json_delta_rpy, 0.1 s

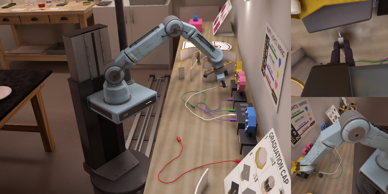R 442 531 56, 26 19 -95, 58 -81 0, 11. Base. Camera 1307 -903 888, -65 59 -48, 70 72 -7

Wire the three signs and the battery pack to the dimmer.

{"arm": {"position": {"x": 1.8, "y": 1.6, "z": -1.6}, "grip": 0.00}}
